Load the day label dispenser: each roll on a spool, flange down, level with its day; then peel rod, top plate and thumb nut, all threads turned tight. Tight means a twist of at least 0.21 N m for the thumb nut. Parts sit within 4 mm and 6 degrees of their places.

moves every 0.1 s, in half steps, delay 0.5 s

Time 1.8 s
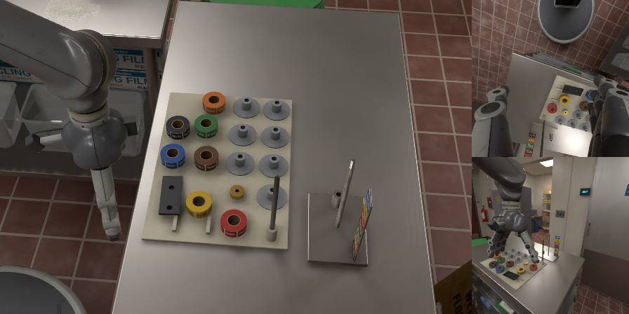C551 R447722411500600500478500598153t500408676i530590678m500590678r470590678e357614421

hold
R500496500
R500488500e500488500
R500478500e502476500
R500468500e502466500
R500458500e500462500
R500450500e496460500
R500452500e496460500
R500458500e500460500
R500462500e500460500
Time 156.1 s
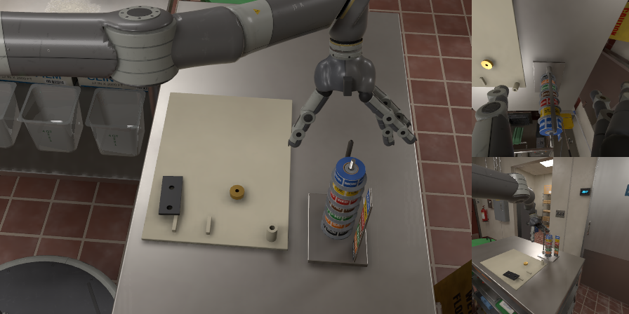C551 R553739456506594466599491494153t500407676i530625657m500590678r470625657e467657427

R433418490515562495500t500507500m500489500
R435426490515562495500t500507500m500488500e448422451
R435440490515564493500t500507500m500489500e444430451
R435460488515564493500t500508500m500488500
R437482488515564495500t500508500m500488500
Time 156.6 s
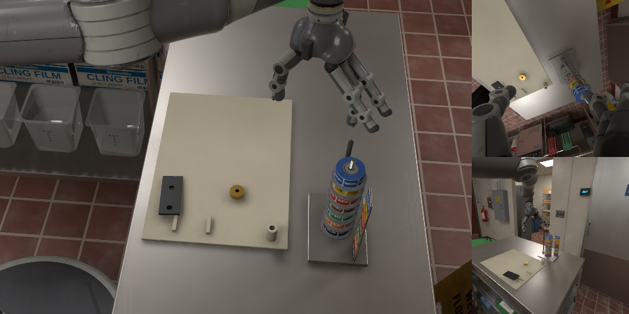C551 R537717457499597477581487442128t500422676i530625657m500573678r470625657e461635413

R437504490515564495500t500509500m500488497
R439530490511564495500t500509500m500488491
R441552490504564498500t500510500m500488486e465470485
R444570493502564502500t500510500m500495493
R446582493500562502500t500509500m500496493
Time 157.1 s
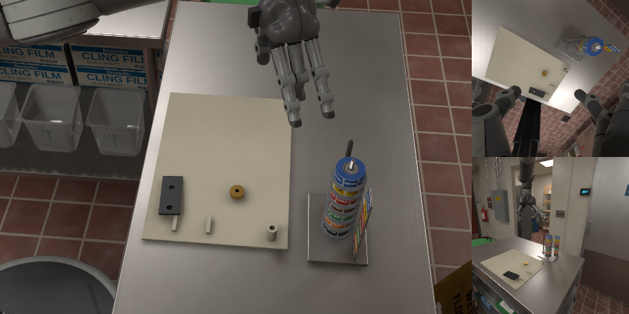C551 R519699455498600492532493406102t500432676i530625657m500556678r470625657e445613398

R446588493500560500500t500510495m500497494
R446590493500560500500t500511489
R446590495500560500500t500512485m500499497
R446590493500560500500t500509491m500499499e514504519
R446590493500560502500t500504501i500497503m500496499r500497503
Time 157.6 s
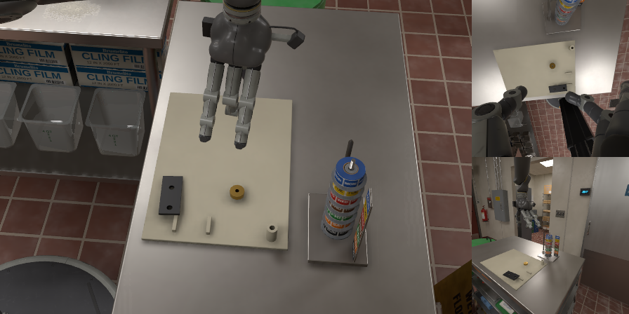C551 R504707452500600499476499403072t500443676i530625657m500538667r470625657e434602392

R446590493500560502500t500499500i500501500m500501500r500499500
R448590495498560500500t500501496m500501500
R448588495498560500500t500500496i500501499r500501499
R450584495498552500500t500501496r500505496
R456580494500538500500r500505496e538528548
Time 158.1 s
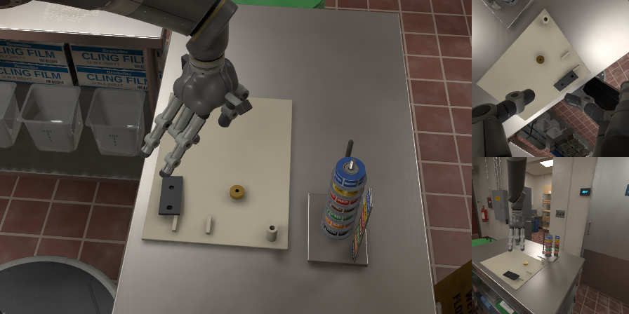C551 R489733450499600500425499433052t500460665i530625657m500534661r470625657e436600398

R468564495500524500500i500502498e533528537
R478544496t500500499e523520530
R488524499e512512519
R496508500e503504508
R500500500e500500502
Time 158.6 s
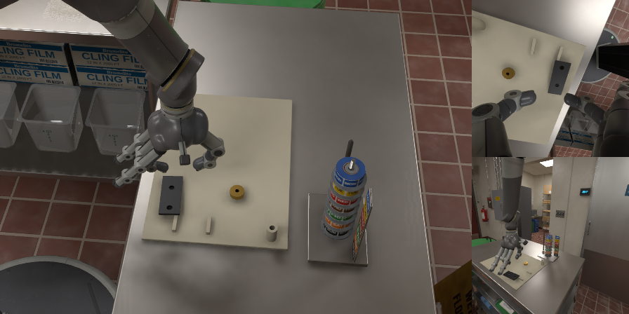C551 R473761448498600500401498490049t500463660i530623658m500534660r470622660e445605410

hold
hold
R500524498
R500546498
R500544500
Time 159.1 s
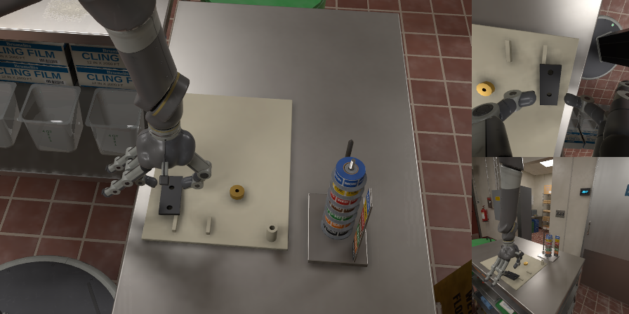C551 R467772447498600500400498501048t500463659i530623659m500534660r470623658e451610417

R502530500
R500514500
hold
R500500500
Rt500504500i500502498m500496500
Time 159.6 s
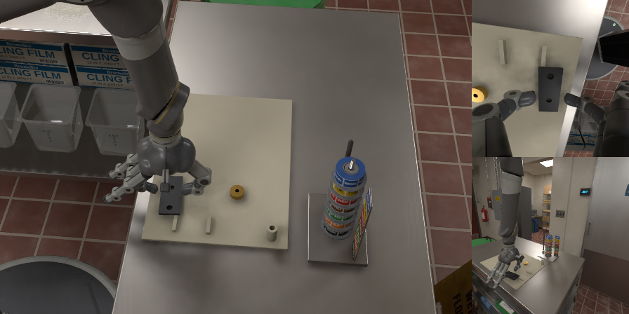C551 R467777447498600500400498501048t500463658i530623659m500534660r470623658e453614419

Rm500495500
Rm500495500
Rm500495500
Rt500506500m500495500
Rt500502499m500498499
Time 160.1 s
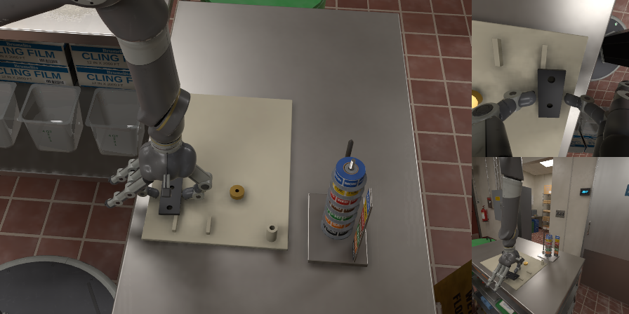C551 R468781447498600500400498501048t500463658i530623659m500534660r470623658e455617422

Rt500504498i500500499m500496498r500499500
Ri500498502m500495497r500497503
R500496500i500497503r500496504
R500482500t500503499i500498501r500497502
R500464500t500503499i500498502m500495498r500497502
R500450500t500504499i500496503m500494498r500497502
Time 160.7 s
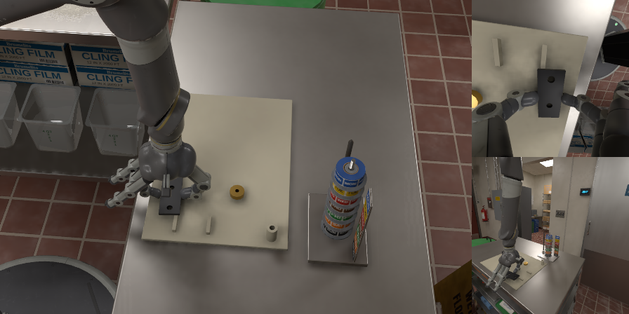C551 R468781447498600500400498501038t500467659i530622659m500529661r470623658e455617422

R500448498i500492505m500493498r500499500
R498460500t500505499i500493505m500492498r500499500
R500474502t500505498i500492505m500491497
R500488500t500506498i500492505r500501499
R500496500
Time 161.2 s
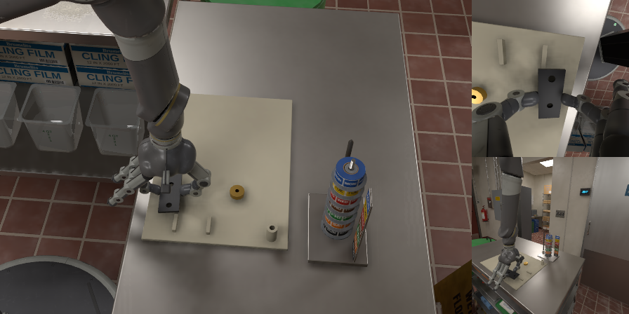C551 R468778447498600500400498501037t500469658i530617663m500528659r470616665e453614420

Ri500493504m500490496r500503498
hold
R502498498500496500500i500495502
R516486498500482500500
R531474495500468500500i500496501r500503498
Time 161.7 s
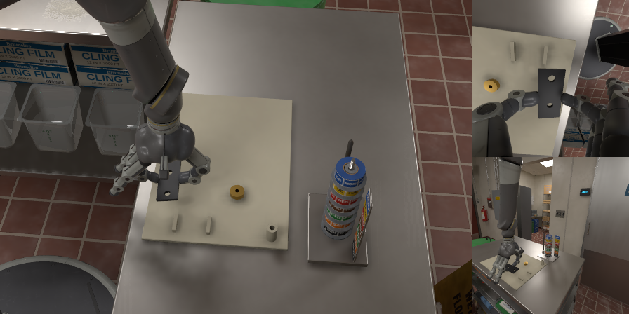C551 R468767447498600500400498501036t500469658i530608669m500528660r470606672e448607416

R545462492500452500500i500496502
R553454491502440498500e480506434
R557450489502436498500e480510434
R559452490500436500500e483514446
R559452492500436500500
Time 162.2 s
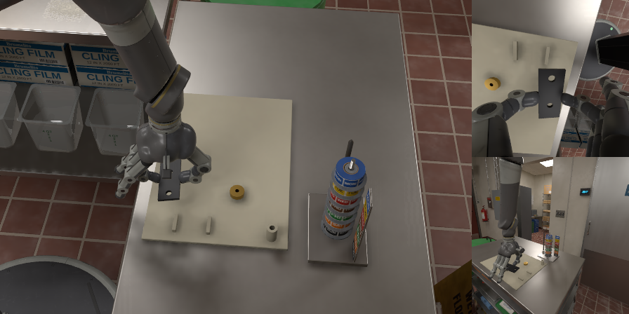C551 R469766447498600500400498494036t500470658i530598675m500528660r470605672e447607413

R559450492502436500500
R557450491502436500500
R557452489500436498500
R559452492500438498500
R559452492502438500500e501528472
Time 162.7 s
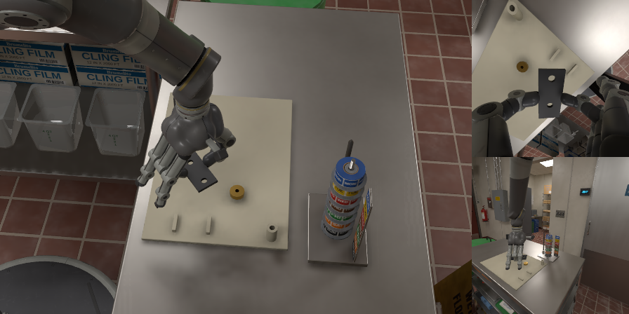C551 R484753445499600499419499442036t500470658i530594677m500528660r470605672e442609397

R557452489500436500500e504530476
R559452490498436498500e509526487
R559456492496436498500e514526497
R561460494494436497500e518526504
R563466492492436497500e522530506
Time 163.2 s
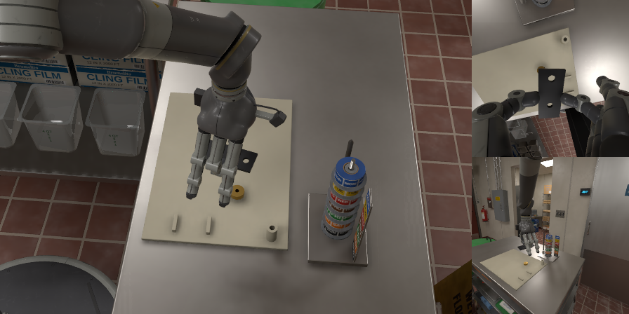C551 R500739442500600499468499405036t500470658i530594677m500528660r470605672e440613388

R565472490492438497500e523534508
R567478490494438497500e525538510
R567480490494436497500e527540513
R569486489492436497500e527544515
R574492487492436497500
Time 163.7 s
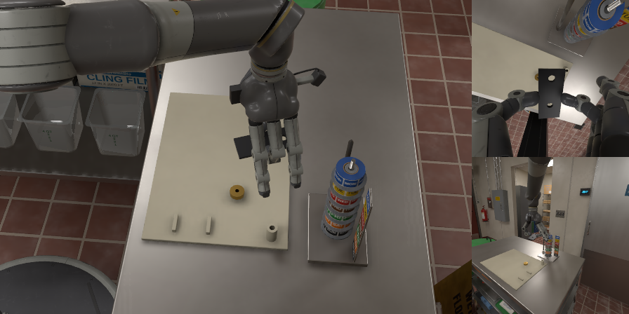C551 R515727440501600498525498403036t500470658i530594677m500528660r470605672e443621385

R573496489494438497500
R571498489494440495500
R557504491494448495500
R541508494494462495500
R524514496496480496500
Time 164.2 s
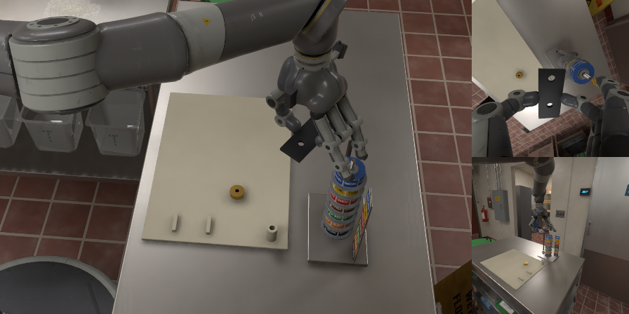C551 R536720437506600494580491441036t500470658i530594677m500528660r470605672e451633388

R512520499
hold
R500504500
hold
hold
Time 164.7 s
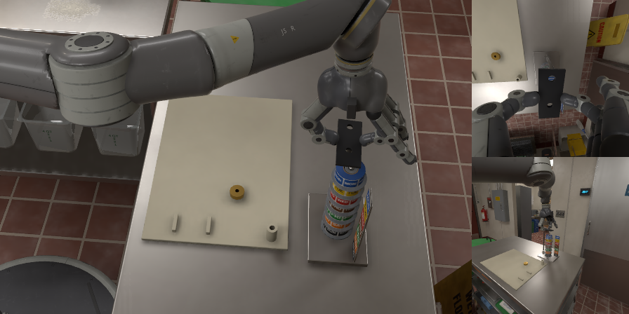C551 R553720434511599493599489489036t500470658i530594677m500528660r470605672e457644395

hold
R500504502500498500500
R500508502502496498500
R498510502
R498510500t500505499m500489495
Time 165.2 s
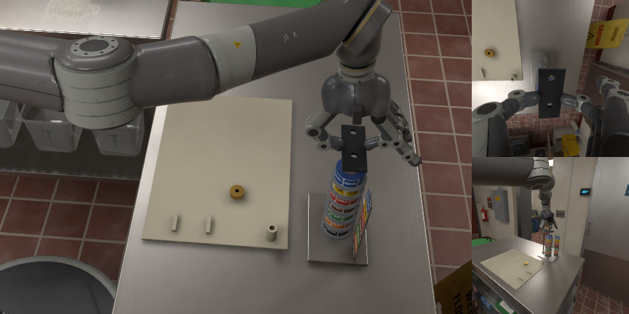C551 R555723434512599493599487492036t500470658i530594677m500528660r470605672e458646396

R500510500
R500510502
R500510502
R500510500
R500510500
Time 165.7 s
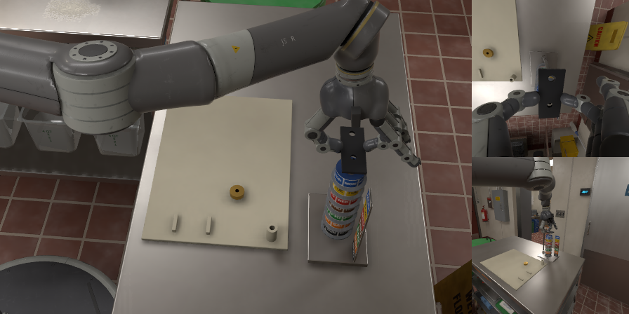C551 R555725434513599494599486494036t500470658i530594677m500528660r470605672e458647395

R500510500
R498510500500496500500
R498510500500492500500
R498508500500490500500
R498508500500490500500t500504499m500492496r500502498
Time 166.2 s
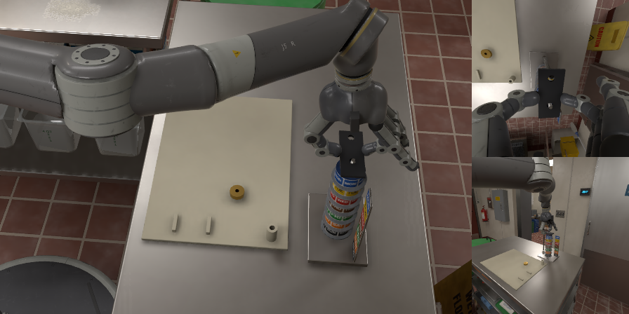C551 R555728434513599494599487493036t500469658i530594677m500528660r470605672e458648395

Rt500501500m500497499r500501499
Rt500499500m500501500r500501500
Rt500498500m500502500
Rt500496500m500504500
Rt500495500m500505500
